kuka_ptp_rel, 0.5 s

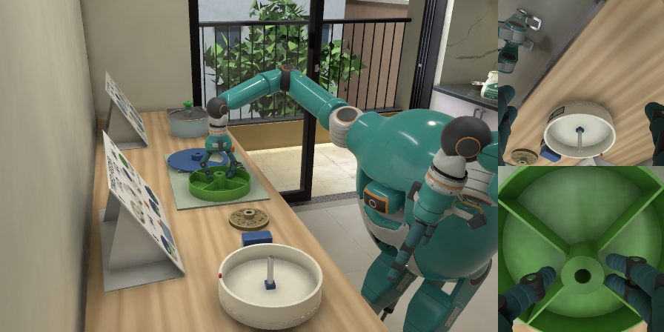R joints 95 115 -79 108 105 -77 -153, 402 -501 61, 0 0 -100, -98 22 0, 51, tips 0 -35 146, 12 33 147, -12 33 147. L joints 148 110 -94 123 -59 91 73, 383 308 223, 11 -20 -97, 89 46 1, 126, tips 0 75 145, 12 -74 147, -12 -74 147. Torso joints 384. Base. Camera 948 767 675, -43 -82 -39, -89 46 1

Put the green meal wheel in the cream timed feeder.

R: PTP_REL {A1 -0.09, A2 0.00, A3 -0.06, A4 0.09, A5 -0.04, A6 0.17, A7 0.06}
R: GRIP(41.4)
R: SET_thumb({thumb_x 0.0, thumb_y 5.4, thumb_z 0.2})
R: SET_index({index_x 0.0, index_y -5.4, index_z -0.1})
R: SET_middle({middle_x 0.0, middle_y -5.4, middle_z 0.0})
